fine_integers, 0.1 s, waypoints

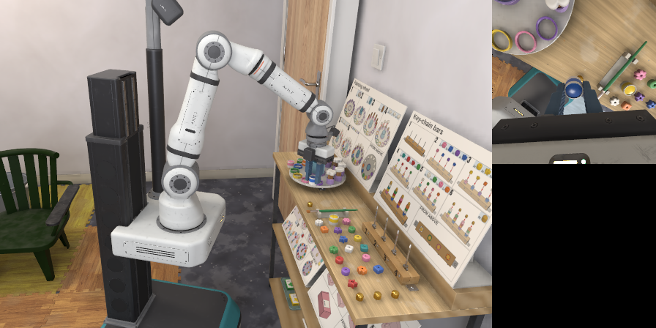R 492 142 94, 1 0 -100, 82 -57 1, 27. Base. Camera 473 -1038 655, -16 90 -41, 98 18 2
49186,14220,9436,27804,14506,58,2703,0,0,0

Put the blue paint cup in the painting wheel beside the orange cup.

46428,24569,9386,27872,14555,91,2407,-28,1,-2
